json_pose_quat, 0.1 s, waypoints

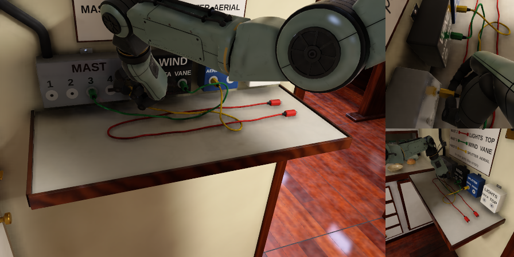R 814 115 52, 63 21 -75, -34 -79 -51, 1, tips 20 42 128, 25 70 130, 8 54 76, -13 51 68. Camera 160 463 415, 65 -55 -52, -62 -79 6
{"arm": {"position": [0.814, 0.115, 0.052], "rotation": [0.198, -0.899, 0.256, -0.294], "gripper": 0.001, "thumb": [0.020, 0.042, 0.128], "index": [0.025, 0.070, 0.130], "middle": [0.008, 0.054, 0.076], "ring": [-0.013, 0.051, 0.068]}}

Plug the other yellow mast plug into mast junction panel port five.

{"arm": {"position": [0.826, 0.112, 0.054], "rotation": [0.200, -0.900, 0.254, -0.294], "thumb": [0.025, 0.062, 0.117], "index": [0.028, 0.051, 0.118], "ring": [-0.013, 0.051, 0.067]}}
